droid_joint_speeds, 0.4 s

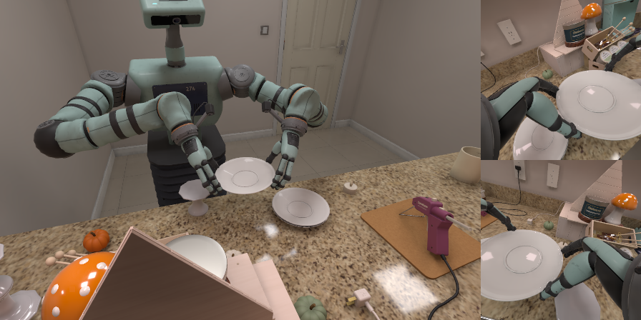R joints 83 37 -57 110 74 -97 139, 524 42 119, 9 53 -85, 98 -21 -3, 76, tips 11 -4 105, 17 84 105, 3 85 105. L joints 55 58 -22 108 97 -88 76, 546 172 120, -8 -47 -88, -99 13 2, 74, tips 11 3 105, 16 -84 105, 4 -83 105. Torso joints 222. Camera 1014 -47 472, -82 24 -52, 28 96 0

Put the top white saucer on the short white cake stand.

[-0.31, 0.67, 0.21, 0.61, 0.13, 0.11, -0.10, 0.10, 0.000, 0.000, 0.000, 0.000, 0.000, 0.000, 0.000, 0.000, 0.000, 0.29, -0.29, -0.38, 0.29, -0.33, -0.16, 0.71, 0.13, 0.000, 0.000, 0.000, 0.000, 0.000, 0.000, 0.000, 0.000, 0.000, -0.002]
